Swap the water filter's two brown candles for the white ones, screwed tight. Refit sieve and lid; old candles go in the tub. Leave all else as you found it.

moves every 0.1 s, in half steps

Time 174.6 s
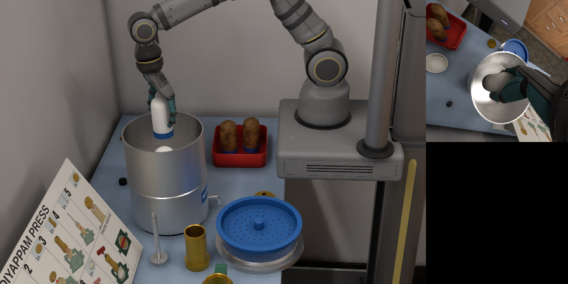C532 R456691595456587522576550459051t512536604i519599600m504599604e527616613

R503586501
R502578499
R503558501
R501540502
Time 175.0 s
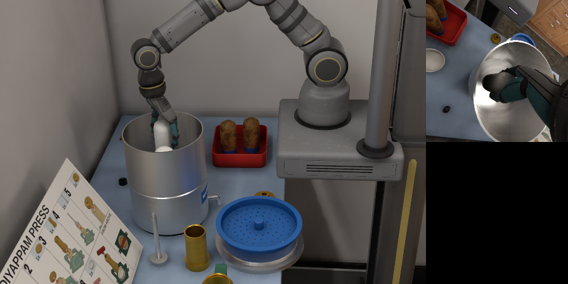C532 R456706594456587523577550459051t512536604i519599600m504599604e523619613

R501530502
R501524502
R501516502
hold
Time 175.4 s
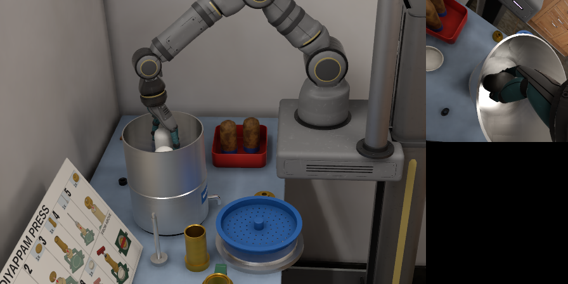C532 R456711595456587523577550459051t512535604i519599600m504599604e521620613

hold
R502502499501500502500
hold
hold
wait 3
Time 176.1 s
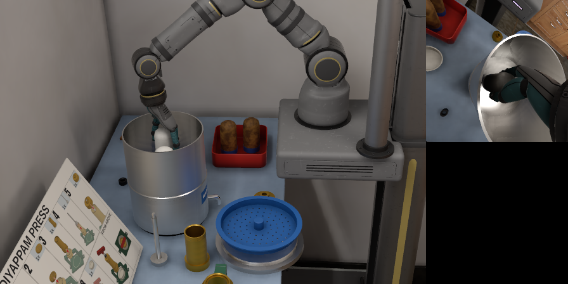C532 R456711595456587522577549459051t512535604i519599600m504599604e521621613

R503500503501524502500
R506500504503554501500
R511500507503590501500
R513502508503616501500
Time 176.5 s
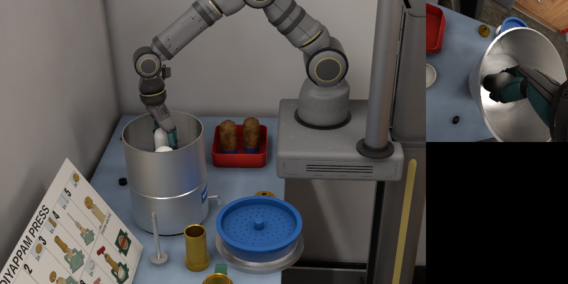C532 R457711596468587537556549433051t512535604i519599600m504599604e522620613

R517502507503634501500e519486479
R518500505502638499500e522484476
R519500500502640499500
R518502496502640499500
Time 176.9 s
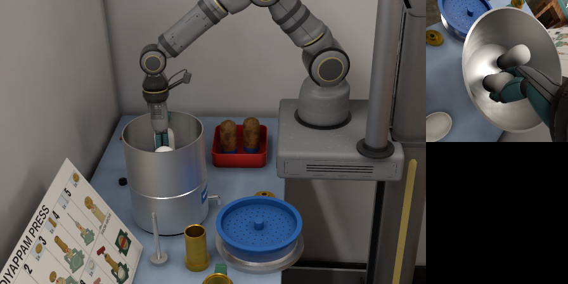C532 R462711598509587548484549414051t512535604i519599600m504599604e525618610

R517502493502640499500
R515500489502638499500
R510500486501638497500
R508502485501638497500
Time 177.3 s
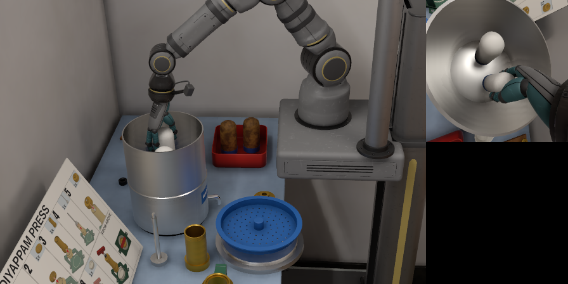C532 R466711595543587523423549459051t511535604i519599600m504599604e529615606

R503502484501638497500
R501502483501638497500
R497500484501638496500
R493502485501638496500
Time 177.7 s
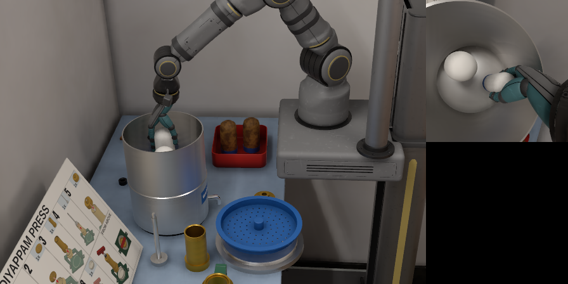C532 R466711590546587481420549534051t511535604i519599600m504599604e532614600

R489502487499640496500
R486502490499640496500e498518454
R484502495499638496500
R482500497499638496500
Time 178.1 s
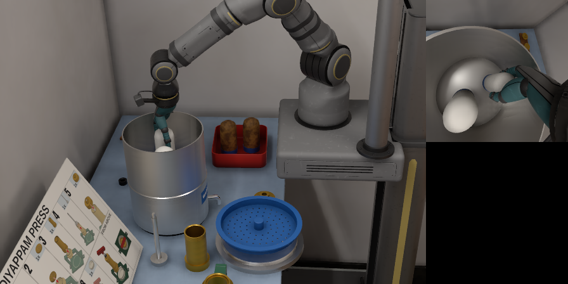C532 R462711586514587453476549584051t512535604i519599600m504599604e533617591

R484498501497638499500
R483494506497636499500
R488494508497614499500
R492494507498586501500
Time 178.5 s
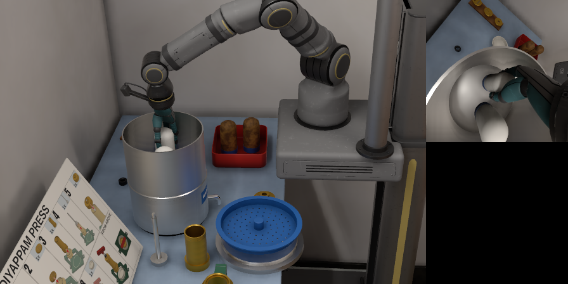C532 R458711587476587457544549575051t512535604i520599600m504599604e531621586

R496494506498550501500
hold
hold
hold
Rt500504499i500504498m500508497
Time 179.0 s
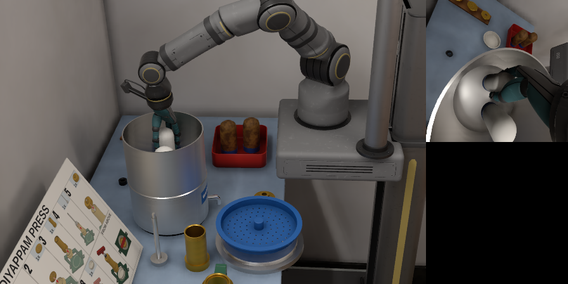C532 R457711587470587461555549568051t512535604i520599600m504600604e530623585

Rt497479502i502507495m500515492
Rt497478502m501515492
R503496503t498478502i503506496m500514492
Rt499492500i502506496m500505498
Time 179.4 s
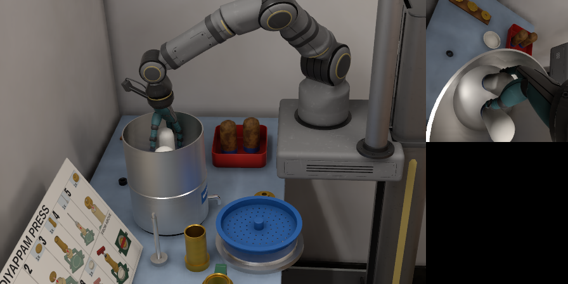C532 R458710587470587460554550568080t509515606i522605596m505617596e530622585

Rt501506500i500506496m499501501
Rt502512499i499506495m499497502
Rt503512499
hold
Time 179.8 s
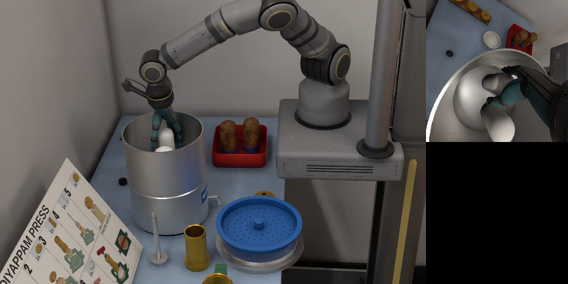C532 R458710588470587460554550568074t511525605i521610593m504615597e530622585

hold
R501502496496476506500t501501500
R503504489490448509500t500499500
R509504489492410507500i500503498
